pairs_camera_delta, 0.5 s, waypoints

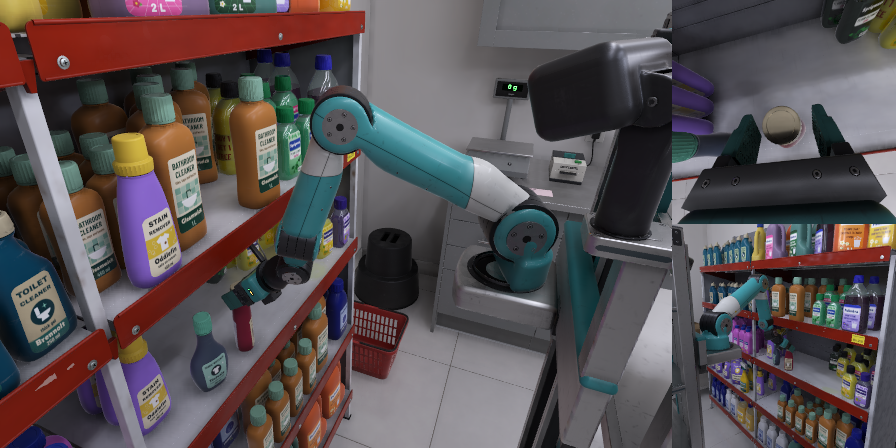R -214 153 955, -71 39 58, 43 -41 80, 64. Camera 730, 1 -89 -46

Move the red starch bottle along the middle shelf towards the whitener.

position x=+52 y=+9 z=-24
